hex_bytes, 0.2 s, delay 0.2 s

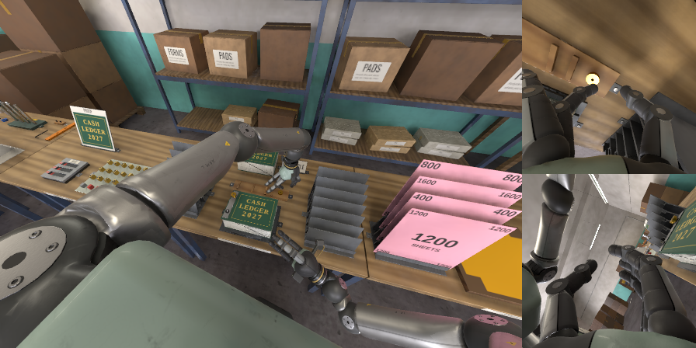R 56 563 212, -76 -41 50, -12 85 51, 32, tips 0 -27 146, 23 9 146, 0 23 147, -23 23 147. L 129 693 534, 0 100 0, 98 0 20, 32, tips 0 26 145, 23 -101 131, 0 -24 147, -23 -102 130. Base. Camera 754, 0 75 66, 100 0 0

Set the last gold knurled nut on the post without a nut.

7FE802805800800800BF58008008008008008008008008008008008007EA7318D4800800800BE9800800800800800800800800800800800800800800800
